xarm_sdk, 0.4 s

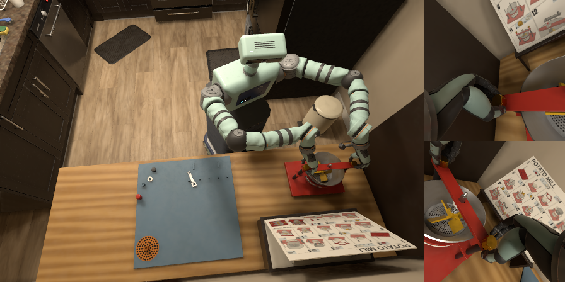R 562 16 209, 0 0 -100, 100 -10 0, 33, tips 12 17 105, 18 63 105, 3 62 105. L 651 224 208, 0 1 -100, -97 -23 0, 19, tips 13 -23 104, 19 -55 105, 4 -54 104. Base. Camera 665 -517 1207, -38 19 -90, 46 89 -1
right.set_servo_cartesian([562.2, 16.1, 209.0, 179.9, 0.1, 84.4])
right.set_gripper_position(351)
right.move_thumb(12.3, 16.5, 104.6)
right.move_index(18.0, 62.7, 104.9)
right.move_middle(3.4, 62.2, 105.0)
left.set_servo_cartesian([650.5, 223.5, 208.3, -180.0, 0.3, -76.9])
left.set_gripper_position(202)
left.move_thumb(13.3, -22.9, 103.8)
left.move_index(19.1, -55.1, 105.0)
left.move_middle(3.8, -54.2, 104.0)
base.move(0.0, 0.0, 0.0)

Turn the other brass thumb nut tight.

right.set_servo_cartesian([562.3, 16.2, 208.8, 179.9, 0.1, 84.4])
right.set_gripper_position(355)
right.move_thumb(12.2, 16.7, 104.6)
right.move_middle(3.5, 61.4, 105.3)
left.set_servo_cartesian([651.0, 224.2, 208.3, -180.2, 0.1, -91.8])
left.set_gripper_position(44)
left.move_thumb(10.2, -41.1, 97.7)
left.move_index(17.8, -42.2, 101.0)
left.move_middle(3.8, -51.2, 103.0)
base.move(0.1, 0.2, 0.0)
